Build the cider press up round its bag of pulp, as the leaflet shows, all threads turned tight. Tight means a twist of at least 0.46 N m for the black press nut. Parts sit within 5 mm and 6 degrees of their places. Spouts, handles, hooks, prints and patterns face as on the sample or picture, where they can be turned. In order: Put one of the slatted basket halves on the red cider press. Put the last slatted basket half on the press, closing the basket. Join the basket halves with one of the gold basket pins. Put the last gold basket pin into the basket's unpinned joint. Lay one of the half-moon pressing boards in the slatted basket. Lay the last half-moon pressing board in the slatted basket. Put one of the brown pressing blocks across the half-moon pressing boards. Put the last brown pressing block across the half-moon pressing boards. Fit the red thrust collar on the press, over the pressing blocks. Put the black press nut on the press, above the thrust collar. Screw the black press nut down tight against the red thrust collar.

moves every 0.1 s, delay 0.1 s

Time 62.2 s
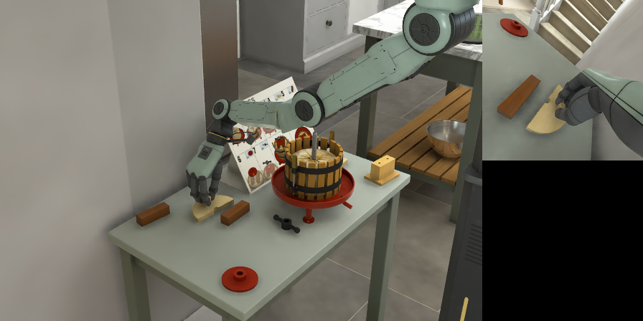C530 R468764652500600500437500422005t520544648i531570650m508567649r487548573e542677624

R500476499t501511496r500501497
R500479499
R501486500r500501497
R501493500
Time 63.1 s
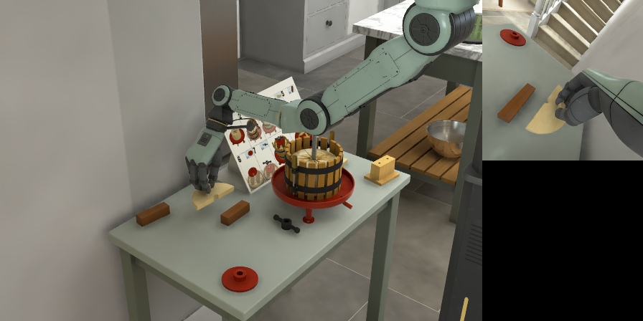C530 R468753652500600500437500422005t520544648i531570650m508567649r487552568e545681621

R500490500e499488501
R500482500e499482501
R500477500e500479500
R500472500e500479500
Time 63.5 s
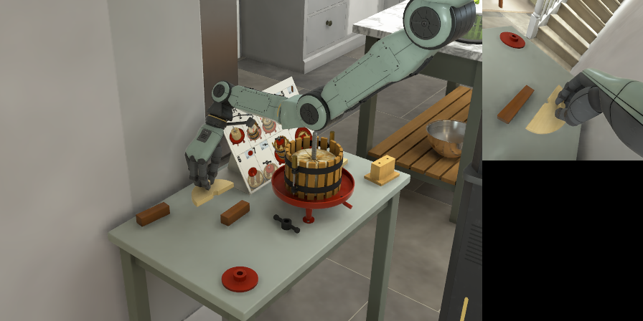C530 R468749652500600500437500422005t520544648i531570650m508567649r487552568e545677621

R500474500e500479500
R500478500e500479500
R500479500e500479500
R500479500e500479500
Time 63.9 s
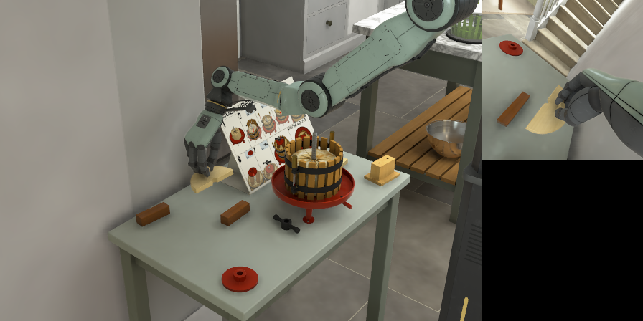C530 R468739652500600500437500422005t520544648i531570650m508567649r487552567e545667621

R500479500e500479500
R500480500e500479500
R500479500e500479500
R500480500e500479500
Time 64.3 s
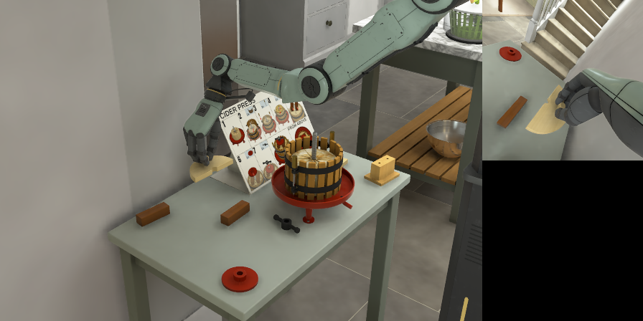C530 R468729652500600500437500422005t520544648i531570650m508567649r487552567e545658621

R500484500e499478501
R500491500e499484501
R500497500
R501500499500499500500
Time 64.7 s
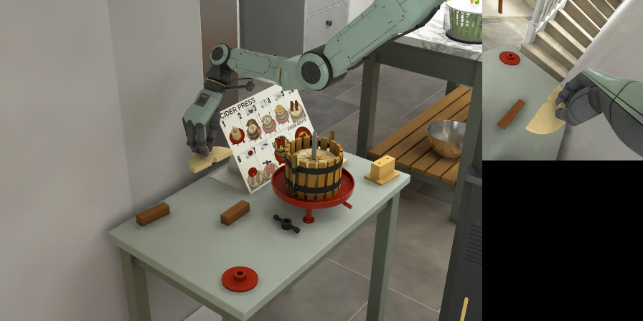C530 R468722652500600500437500422005t520544648i531570650m508567649r487552567e545650621

hold
R500499500
hold
R501498498500503500500
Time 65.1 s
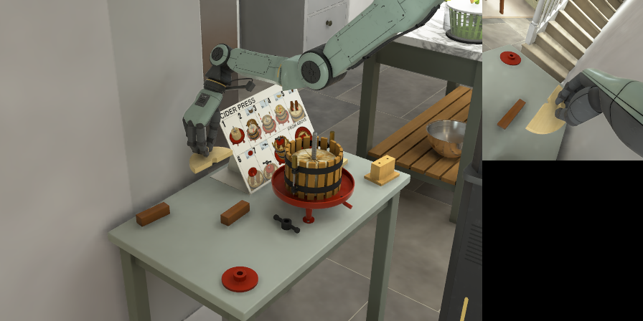C530 R468722652500600500438500422005t520544648i531570650m508567649r487552567e545650621

R503495495500506500500
R505492490500510500500
R507489487500513500500
R509488485500515500500
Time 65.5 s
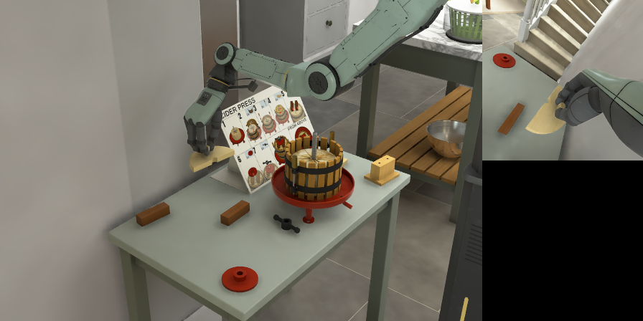C530 R469720649500600500429500430005t520544648i531570650m508567649r487552568e549655617

R509487484500516500500
R509486482500518500500
R510485481499520500500
R511484480499521500500
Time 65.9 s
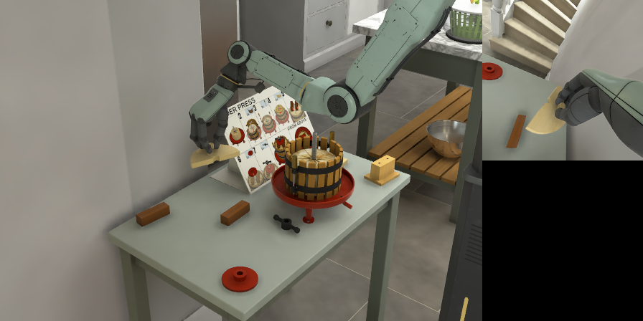C530 R473714641500600500413500451005t520544648i531570650m508567649r487552568e559666606

R512481478500523500500
R513480476500525500500
R514479474500526500500
R515478471500528500500
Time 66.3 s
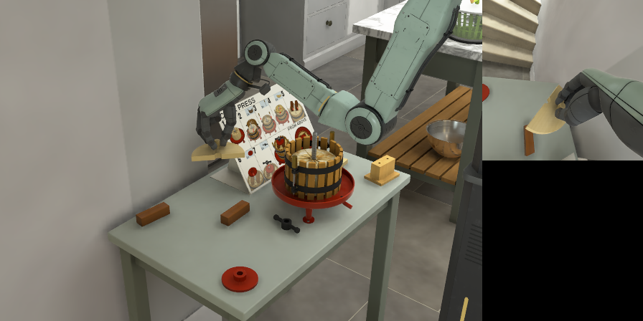C530 R478705631500600500401500485005t520544648i531570650m508567649r487552568e571673593

R515476471500530500500
R515476471499531500500
R515477471499530500500
R515477471500530499500t501510497
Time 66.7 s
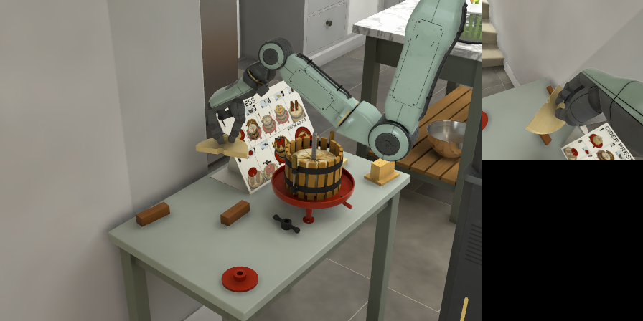C530 R485695618499600500405499530005t520544648i531570650m508567649r487552568e582677580

R516477471500531499500
R517477472499532499500
R519480477499531499500
R526491494500529499500
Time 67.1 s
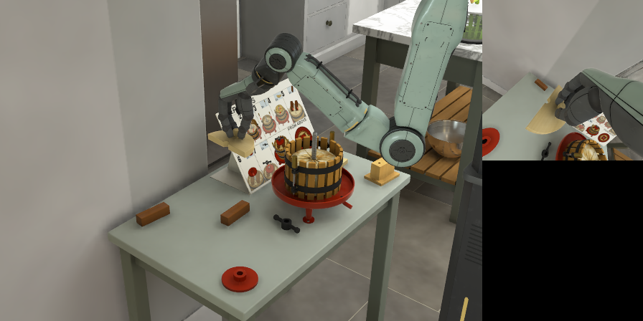C530 R491686607499600500425499566005t520544648i531570650m508567649r487552568e586678575

R533502513500527499500
R538510526499524499500
R539513531499523499500
R539515532500522498500
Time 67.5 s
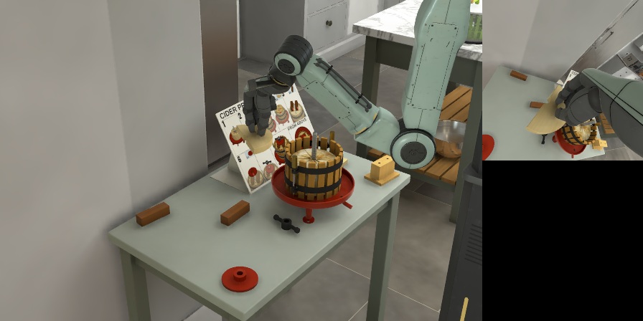C530 R507686612498600500462500592005t520544648i531570650m508567649r487552568e591679573

R538515532500522498500
R538514532500522499500
R539514532500522499500
R540515533500522499500
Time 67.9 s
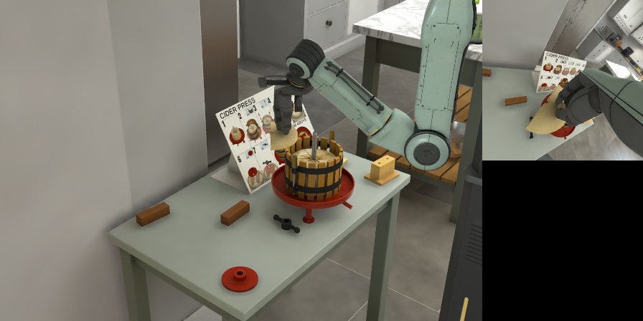C530 R524692625499600500494500600005t520544648i531570650m508567649r487552568e600679571

R539515533500522499500
R539515532500522498500
R538515532500522498500
R537516532501521499500
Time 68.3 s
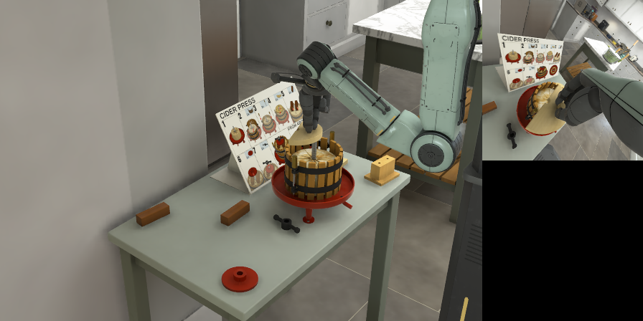C530 R542698638499600499528501596005t520544648i531570650m508567649r487552568e604678568

R535517530501520499500
R526522521500515499500
R515525512500508499500
R506522505
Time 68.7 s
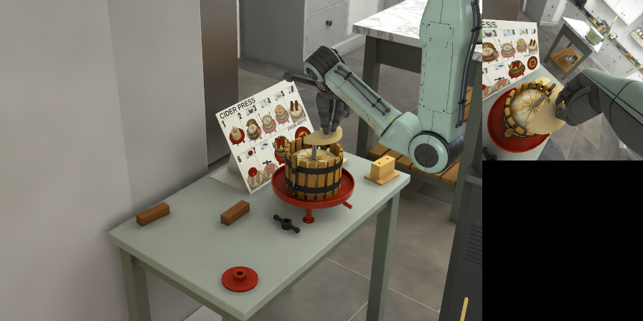C530 R555707649499600499551501586005t520544648i531570650m508567649r487552568e604678566

R501516501500501499500
R500508500
hold
hold
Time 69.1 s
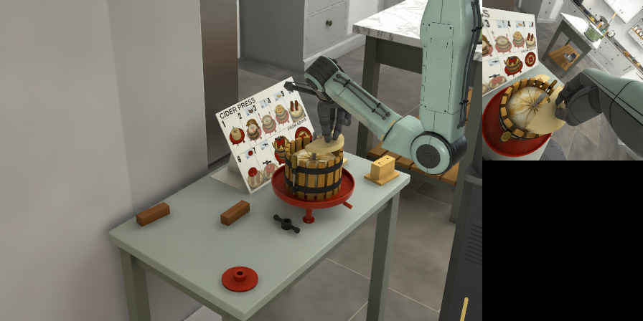C530 R556712649500600499552501585005t520544648i531570650m508567649r487552568e605678565

hold
R497502501502501500500t502510497i499493497m499496498
R494505502503502500500
R493509503503502501500
R493511503503502501500
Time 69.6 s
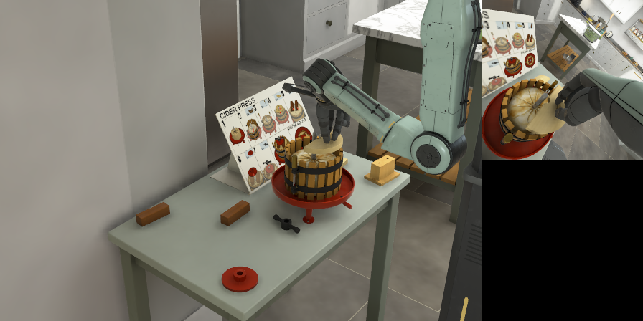C530 R556713650500600501553499585005t520544648i531570650m508567649r487552568e604678566

R496512502
R499511501
R501511500i498492497m501498500
R501512499
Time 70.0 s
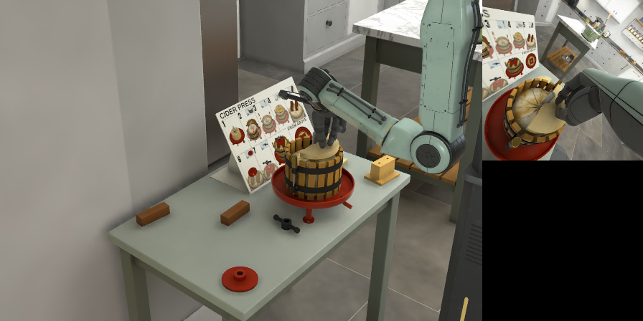C530 R553718651499600504555497583004t520545648i532570650m507566649r487552568e604678566

R500514500
R500515500
R500513500
R500510500
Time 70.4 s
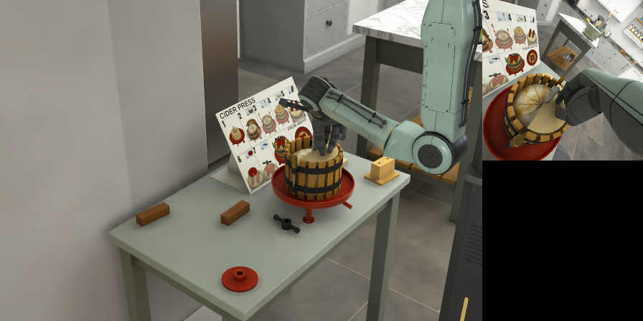C530 R553725651499600504555497583004t520544648i532570649m508566649r487552568e605678565

R500505500
hold
hold
hold
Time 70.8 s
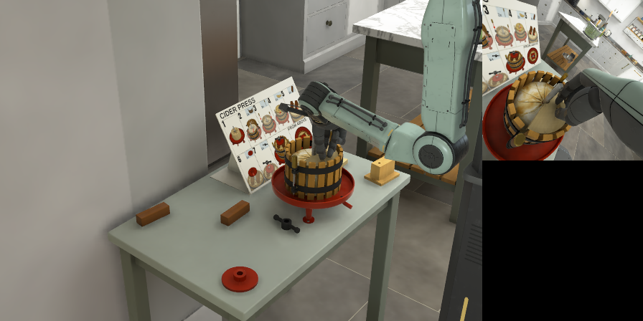C530 R553727651499600504555497583004t520544648i532570649m508566649r487552568e606678565

Rt501505499i499496499m500499500
Rt501500500i500499500m500499500
Rt500499500i500501500m500501500
hold
Rt500499500i500501500m500502500
Ri500501500m500502500
Rt500495500i500505500m500507500r500500501
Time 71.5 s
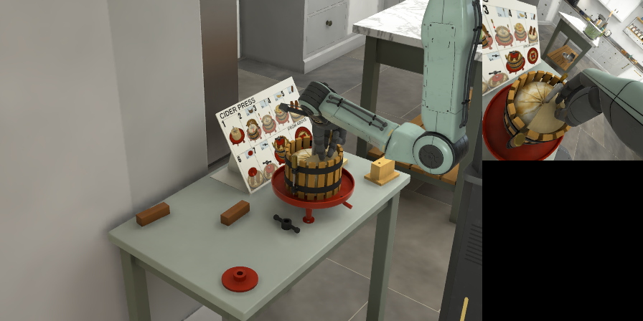C530 R553727651499600504555497583008t520542649i532572650m508567649r487552568e606678565

Rt499492500i499508500m500511500r500498505
Rt499492500i499506500r500499506
Ri499502500m500504501r500499506
Ri500498500r500499506
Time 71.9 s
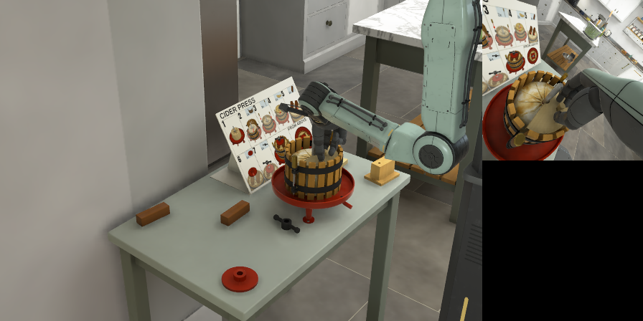C530 R553727651499600504555497583024t520535648i531579650m508578649r487551573e606678565

Ri500498500r500498505
Rr500498505
hold
hold
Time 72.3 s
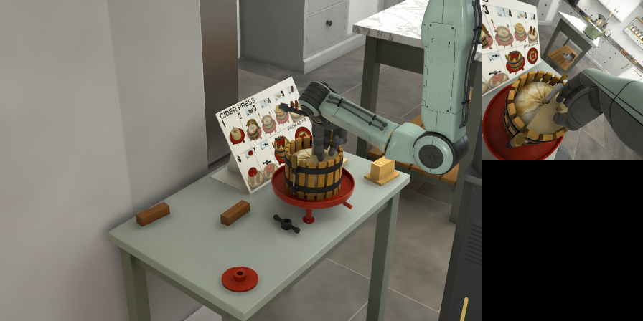C530 R553727651499600504555497583024t519534648i531577650m508577650r487549579e606678565

R500495500
R500488500500499500500t500497500i500502500m500502500
R500479504501496500500t500498500m500503500
R501475509501491500500t500499500
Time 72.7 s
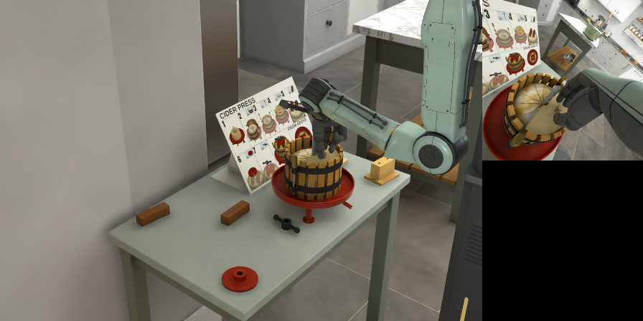C530 R553725651499600504555497584025t519533649i531577650m508577650r487548580e606678565

R503480516501482500500
R505490522502475500500t500501500
R505495524502473500500
R505496523502475500500
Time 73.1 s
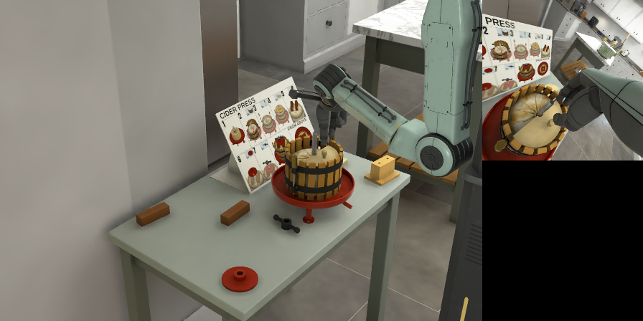C530 R555716659498600506527495596028t519532649i531579650m508580650r487548580e607678562

R504497522503476501500
R504498521503476501500
R505498520502477500500
R505498520502478500500
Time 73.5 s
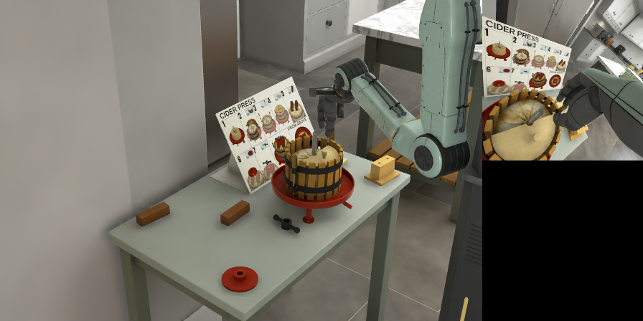C530 R557715669495600507491493599028t519533649i531579650m508580650r487548580e604678559

R504498521502478501500
R504499521502478501500
R504500521502478500500
R504502522502477500500
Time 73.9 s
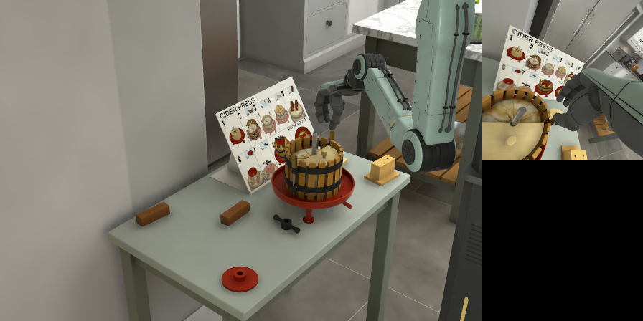C530 R559714678492599507458490590028t519533649i531579650m508580650r487548580e599678565

R505503523502475501500
R505504524502473501500
R505507526502472501500
R506510527502471501500
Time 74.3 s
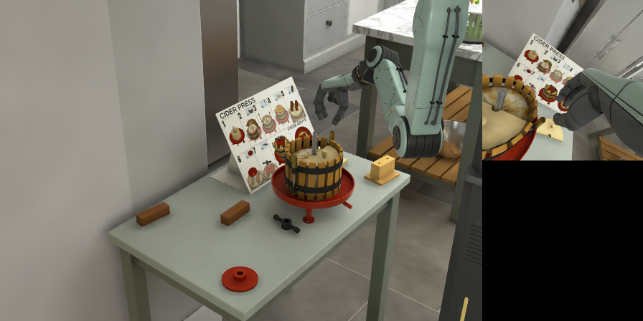C530 R561716686489599507431488571028t519533649i531579650m508580650r487548580e596678580

R506511526502473501500
R505512524502475501500
R504513521501477501500
R503513518501480500500
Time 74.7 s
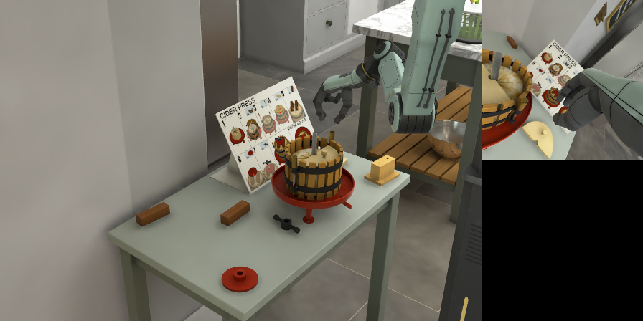C530 R563721699485599504407484532028t519533649i531579650m508580650r487548580e598674603

R503514516501482500500
R503514515501483501500
R503511513501486501500
R502509510500490500500
